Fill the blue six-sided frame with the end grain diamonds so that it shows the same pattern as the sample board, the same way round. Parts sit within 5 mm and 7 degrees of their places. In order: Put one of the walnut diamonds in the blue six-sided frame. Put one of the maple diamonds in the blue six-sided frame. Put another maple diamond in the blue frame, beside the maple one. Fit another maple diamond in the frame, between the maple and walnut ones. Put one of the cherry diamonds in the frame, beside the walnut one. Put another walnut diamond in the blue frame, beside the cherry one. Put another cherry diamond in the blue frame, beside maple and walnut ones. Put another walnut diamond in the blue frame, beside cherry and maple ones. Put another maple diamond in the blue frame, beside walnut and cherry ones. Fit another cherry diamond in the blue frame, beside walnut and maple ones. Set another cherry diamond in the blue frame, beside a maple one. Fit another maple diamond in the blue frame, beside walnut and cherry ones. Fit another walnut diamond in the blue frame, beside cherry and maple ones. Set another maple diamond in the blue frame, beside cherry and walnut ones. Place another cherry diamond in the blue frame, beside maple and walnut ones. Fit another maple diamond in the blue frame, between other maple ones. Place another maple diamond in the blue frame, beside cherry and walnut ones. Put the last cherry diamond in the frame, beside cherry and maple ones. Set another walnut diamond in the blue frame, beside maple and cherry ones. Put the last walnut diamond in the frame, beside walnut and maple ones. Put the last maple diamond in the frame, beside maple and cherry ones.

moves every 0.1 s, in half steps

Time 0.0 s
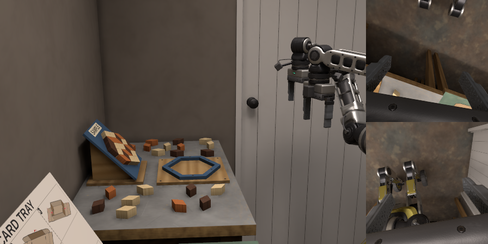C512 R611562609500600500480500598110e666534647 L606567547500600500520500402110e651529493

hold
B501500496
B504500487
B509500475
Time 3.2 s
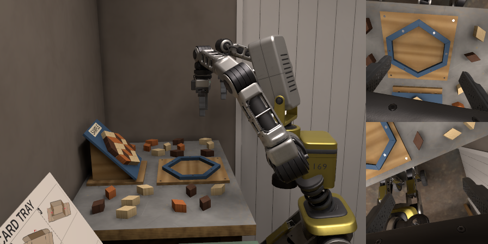C512 R540562656500600500514500599110e609533672 L515567599500600500486500401110e541529533

B540501526
B530501520
B520500513
R504500501 B509500506
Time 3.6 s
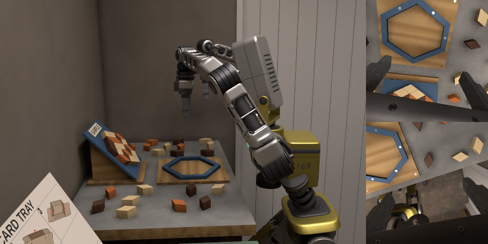C512 R523562654500600500509500600110e588533674 L501567596500600500491500400110e529529531

L502500501
hold
hold
hold
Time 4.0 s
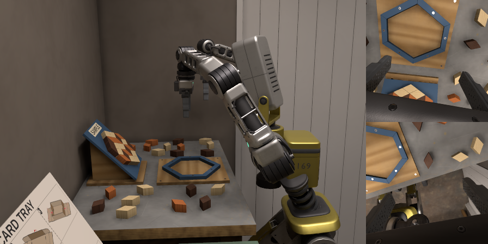C512 R524562654500600500509500600110e588534674 L502567596500600500491500400110e529529531

hold
hold
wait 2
R500502500e501494504 L500502500e497490497
Re504488507 Le497484495
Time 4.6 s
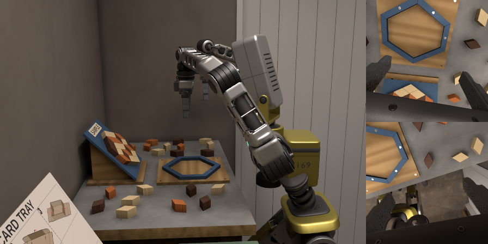C512 R524562654500600500509500600110e588533675 L502567596500600500491500400110e529528531

Re504486509 Le496480493
Re502484510 Le494476493
Re503480512 Le494472493
Re503478512 Le494470493
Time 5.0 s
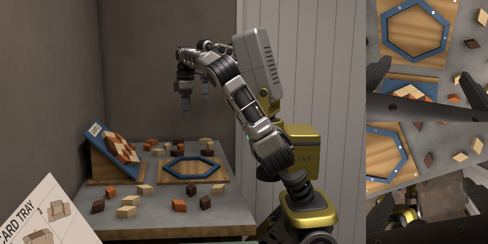C512 R524562654500600500509500600110e589529677 L501568596500600500491500400110e528522529

Re503476514 Le494468493
Re503474514 Le492466494
Re503474514 Le492464494
Re501474514 Le491464496
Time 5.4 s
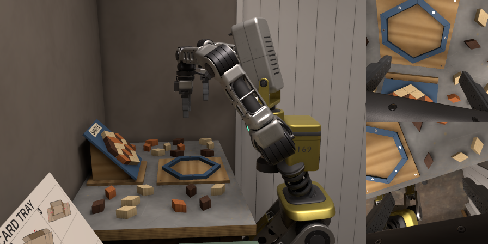C512 R524562654500600500509500600110e589524680 L502568596500600500491500400110e526515528

Re501474514 Le491464496
Re501472512 Le491466498
Re501472512 Le491466498
Re499472513 Le492466500
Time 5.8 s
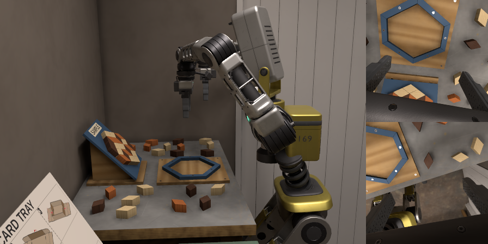C512 R524562654500600500509500600110e589518683 L502568596500600500491500400110e524507528

Re499472513 Le492466502
Re498474511 Le492468502
Re498476509 Le492472502
Re497482507 L500498500e494478501
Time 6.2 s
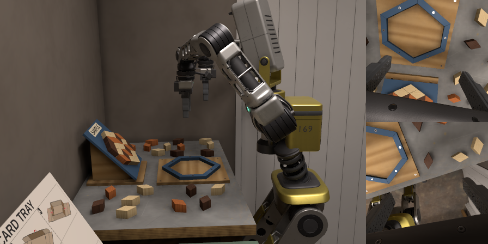C512 R524562654500600500509500600110e589512685 L502568596500600500491500400110e522500528

R500498500e499486506 Le496482501
Re499488504
R500498500
hold
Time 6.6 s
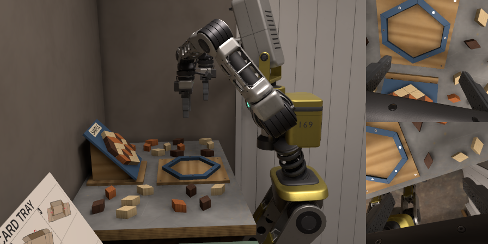C512 R524562654500600500509500600110e589509686 L502568596500600500491500400110e521497528

hold
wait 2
R500500502
R501502506500502500500
R505504511498504500500
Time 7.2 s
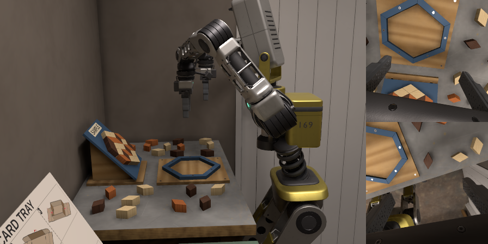C512 R524562655500600500509500600110e589510686 L502567596500600500491500400110e522497528

R508504517499506502500e516512509
R509508521499506502500e520514508
R509512522497506503500e523520509
R512514524497508503500
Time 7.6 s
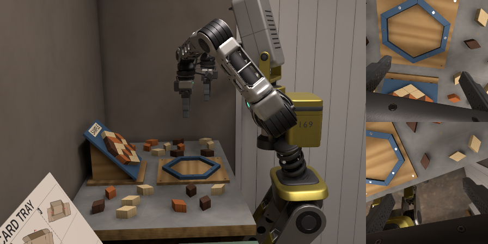C512 R526564659498600498514502599110e593514688 L501567596500600500491500400110e521497528

R514518525494508501500
R514524525494508501500
R514528524494508501500e523542517
R513530520494506501500e519550520
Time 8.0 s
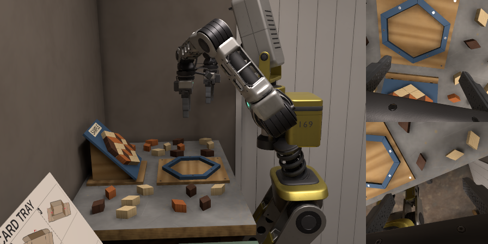C512 R529569664496600493520507598110e599522692 L502567596500600500491500400110e521497528

R511534514492502500500e515552519
R508538508492500500500e508552519
R507540504494498499500e505556519
R504540499494496499500e498556519
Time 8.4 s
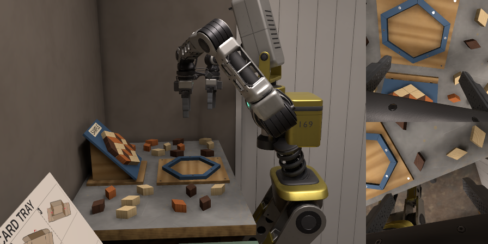C512 R531578666496599487520514597110e601534696 L502567596500600500491500400110e521497528

R500540492494494499500e490556519
R497540486496492499500e484554518
R494538483498488500500e477552516
R492534481500486500500e473546515
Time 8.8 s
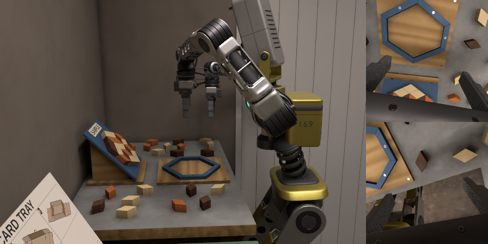C512 R530587664497598483514517598110e598546700 L502568596500600500491500400110e521497528

R491530479500486500500e468538512
R491528479502484500500e465530510
R489526480506484499500e463520511
R490522482506484499500e463516509
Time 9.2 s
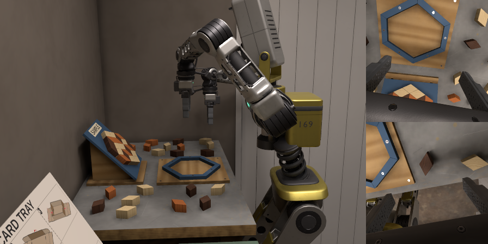C512 R529592660499599484503516599110e590553702 L502567596500600500491500400110e521497528

R492518483506484501500e466514506
R493514487509484502500e466508506
R491510490511486502500
R492508492511488502500
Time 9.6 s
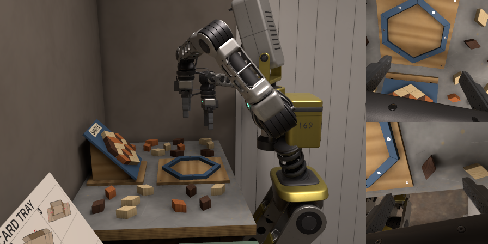C512 R526596656500600491490508599110e583555704 L502567596500600500491500400110e522497528

R494508493508490500500
R495506497508492500500
R496504499506492501500
R498502499504494501500
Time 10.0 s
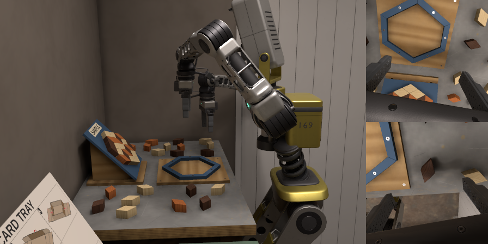C512 R525598655500600498483502599110e578555704 L501567596500600500491500400110e522497528

R498502499504496501500e492494500
Re494494499
hold
hold
